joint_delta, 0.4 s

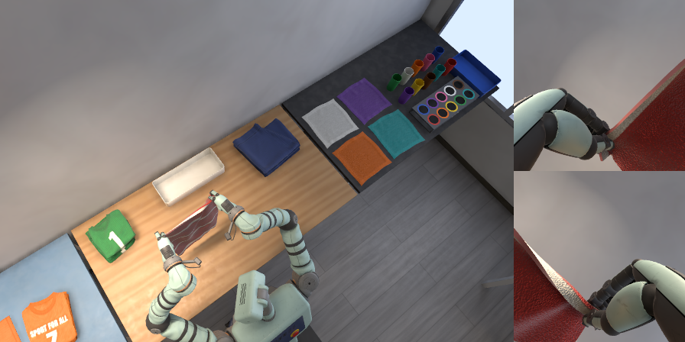R joints 143 44 -41 75 81 -109 77, 593 -49 1346, 71 11 -70, 69 11 71, 2, tips 11 29 105, 18 41 105, 4 45 107. L joints 139 60 -38 84 89 -114 76, 577 179 1347, 72 -3 -70, -70 3 -72, 0, tips 12 -34 104, 18 -40 105, 4 -41 105. Torso joints 81. Base. Camera 171 139 2662, 29 -27 -92, -59 -80 5

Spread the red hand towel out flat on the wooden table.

R498503502503501501499498t507539478i496474485m501483490 L503496496499498495506500t506464478i497523486m500512493 B500519502
